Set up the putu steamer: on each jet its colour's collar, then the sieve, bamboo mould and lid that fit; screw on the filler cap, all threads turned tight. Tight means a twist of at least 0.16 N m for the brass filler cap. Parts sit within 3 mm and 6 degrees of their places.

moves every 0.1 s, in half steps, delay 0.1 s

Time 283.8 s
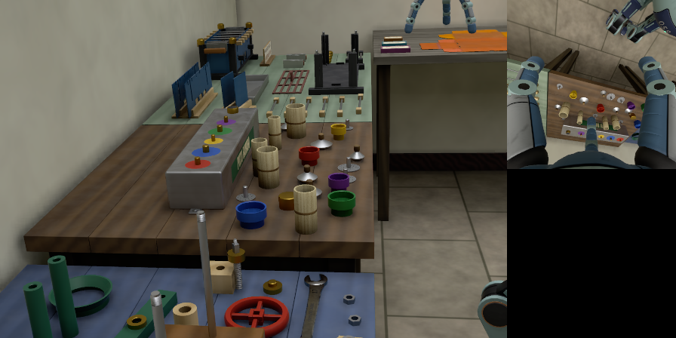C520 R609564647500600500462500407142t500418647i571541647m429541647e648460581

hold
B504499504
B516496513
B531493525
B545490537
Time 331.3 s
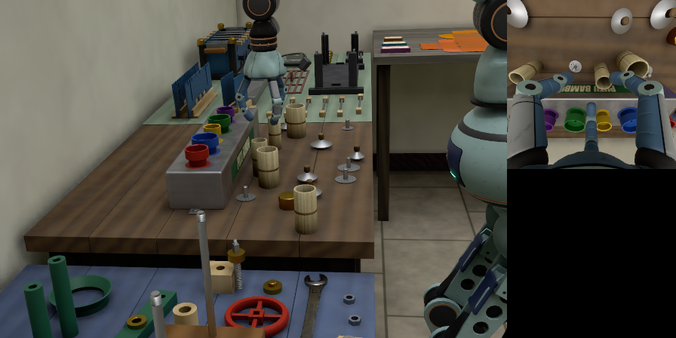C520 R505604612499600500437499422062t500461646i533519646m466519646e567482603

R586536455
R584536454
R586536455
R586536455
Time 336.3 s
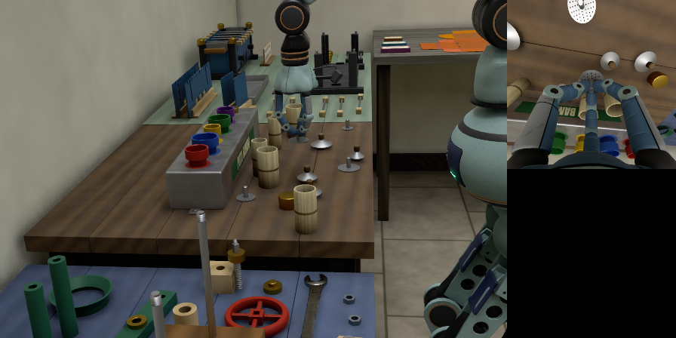C520 R517609606500600499452499412005t500489646i509506646m492504646e571478601

R415462544500486500500
R417464544502486501500
R414464547502484501500
R411468548500484500500
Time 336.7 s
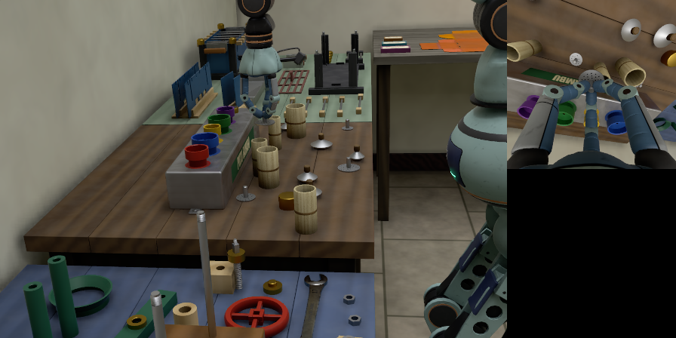C520 R498600616501600500462500407005t500489646i509506646m492504646e565483604

R412472546499484502500
R423480540501486503500
R437490534501490503500
R457502523
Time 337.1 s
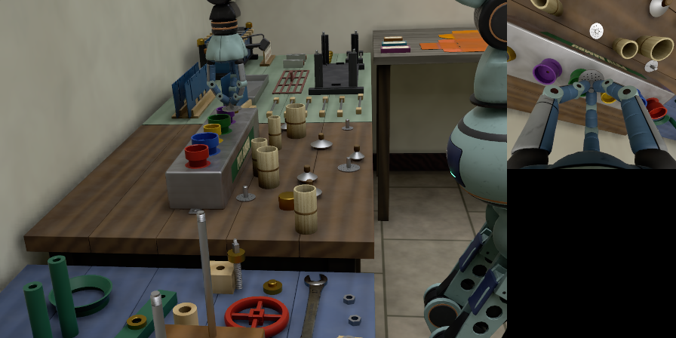C520 R480594625501600499473500404004t500489646i509506646m492504646e556493609

R475508513
R491508505
hold
R500502500
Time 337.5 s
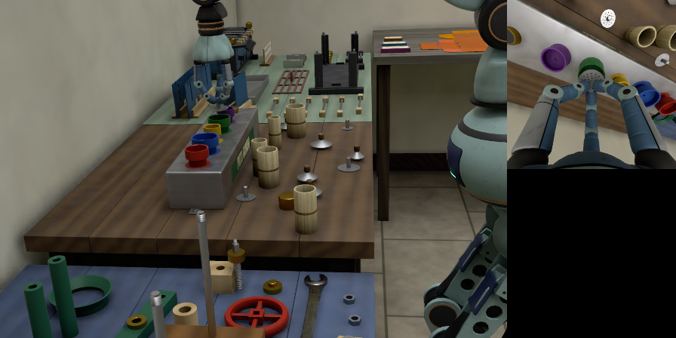C520 R474595628500600499475499403004t500489646i509506646m492504646e552499611

hold
Ri485490490m515492490
R501500498
hold
hold
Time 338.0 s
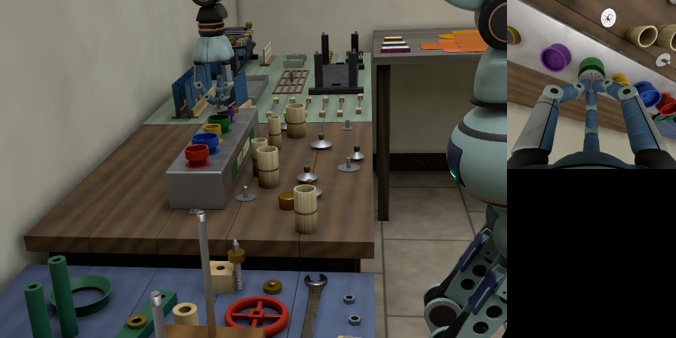C520 R474595628500600500475500403005t500489646i509505646m492504646e552499611

R500510500
R500520500
R500522500
R500522500
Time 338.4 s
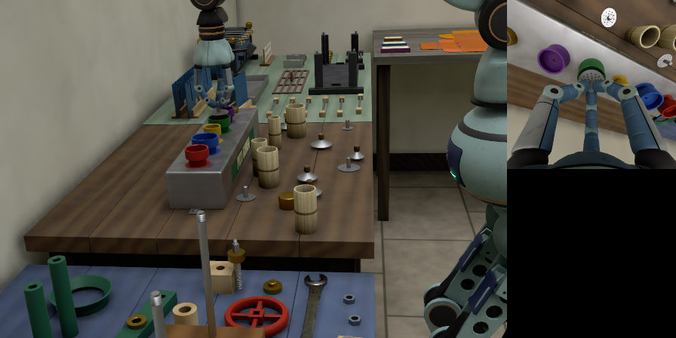C520 R474598628500600500475500403005t500489646i509505646m492504646e552500611

R500520500
R500518500
R500516500
R500514500
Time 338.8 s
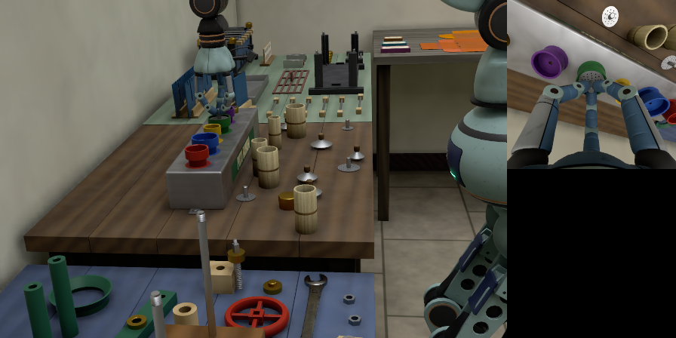C520 R474602628500600500475500403005t500489646i509505646m492504646e551502611

R500508500
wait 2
Rt500506497i492494496m508496496
Rt500501500i499500500m501500500
Rt500498500i502501500m498501500
Rt500496500i503502500m496502500
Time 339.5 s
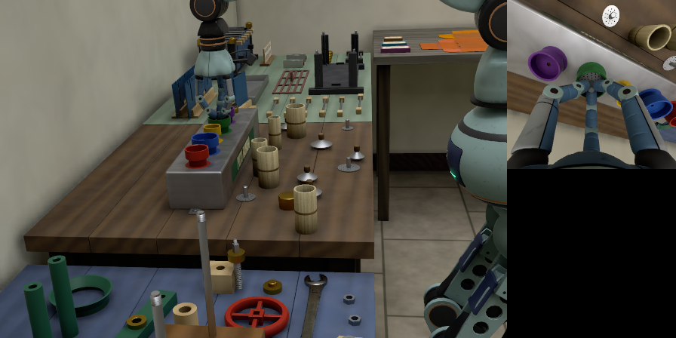C520 R474604628500600500475500403007t500488646i510506646m491505646e550502611

Rt500494500i505503500m493504500
Rt500494500i506503500
Rt500497500i504502500
hold
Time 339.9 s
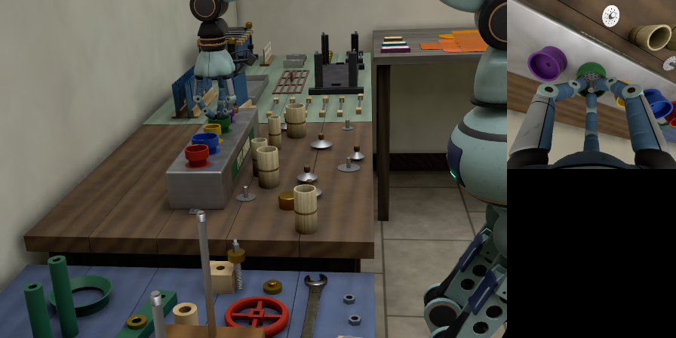C520 R474604628500600500475500403019t500482646i515509646m485508646e550502611

R500494500
R501482498500498500500
R512468499500490500500
R530460496500480500500
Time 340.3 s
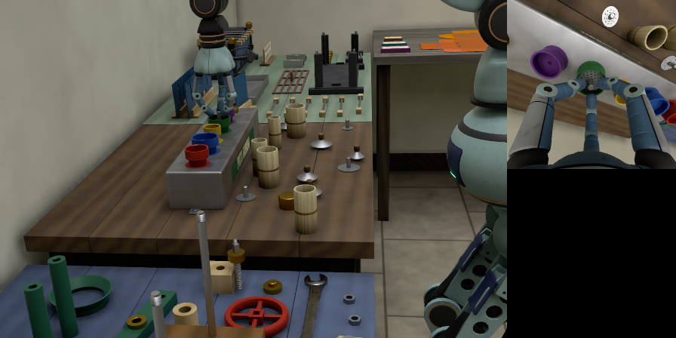C520 R474601628500600500477500403021t500482646i516509646m484509647e551502611

R551470494500470500500
R569496491500464500500
R578522493501462498500
R576536492501462498500
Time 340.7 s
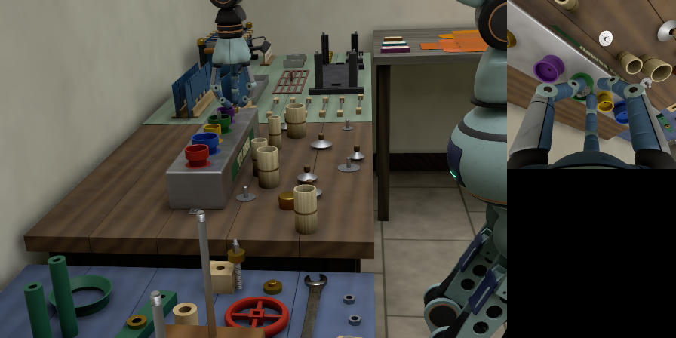C520 R486598627499600500499500400021t500482646i516509646m484509647e558491610

R567542492501464498500
R555544494500468500500
R537540496500476500500
R521534498
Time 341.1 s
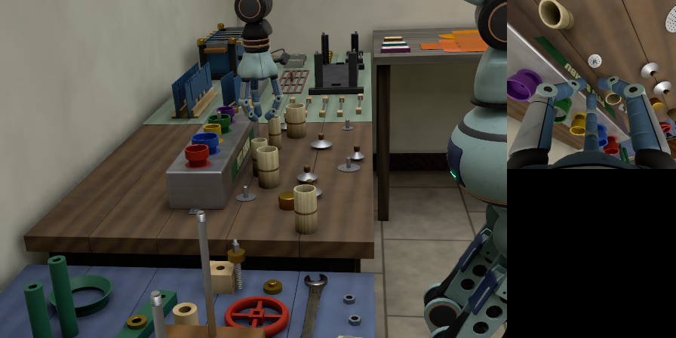C520 R500607625500600500525500403021t500482646i516509646m484509647e563486609

R509522500
R502510501
R500504500
hold
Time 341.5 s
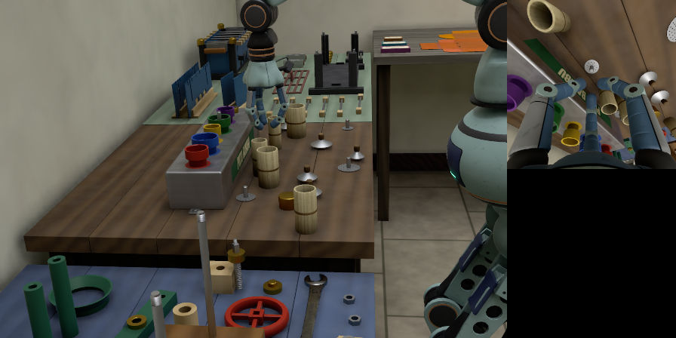C520 R501611625500600500527500404021t500482646i516509646m484509647e562487610

hold
hold
R500510500
R500526500
R500548500
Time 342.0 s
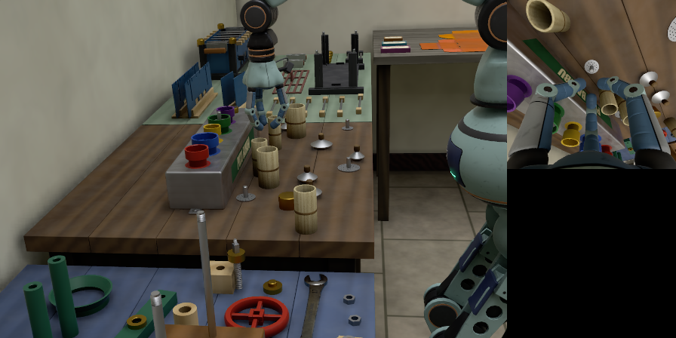C520 R501612625500600500527500404021t500482646i516509646m484509647e562488610

R500566500
R500568500
R500556500
R500538500
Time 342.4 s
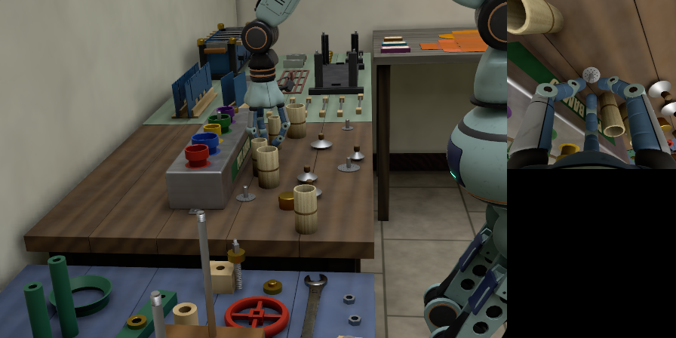C520 R501624625500600500527500404021t500482646i516509646m484509647e556495611

R500522500
hold
R500502500
hold
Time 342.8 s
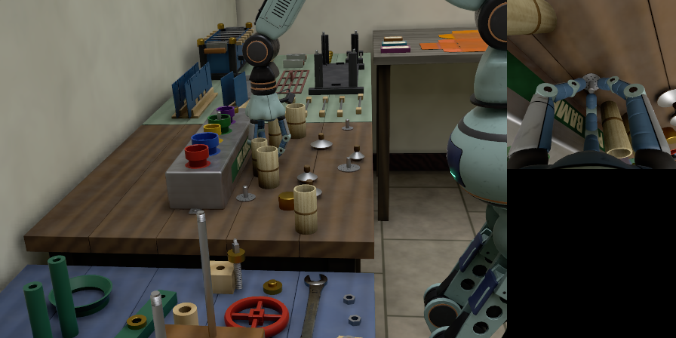C520 R501630625500600500527500404021t500482646i516509646m484509647e553498612

hold
Rt500504500i496498500m504498500
hold
Rm504498500
Rt500504500i496498500m504497500
Rt500504500i496498500m504498500
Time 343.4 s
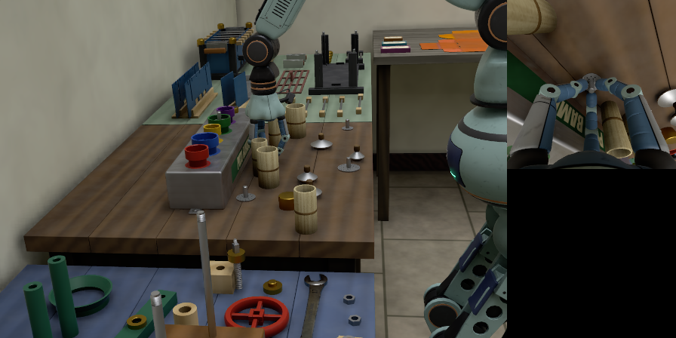C520 R501630625500600500527500404014t500485646i513508646m487507647e553498612

Ri496498500m504497500
Rt500504500i496497500m505497500
Rt500502499i497498498m504498498
Rt500507496i490494494m511494493
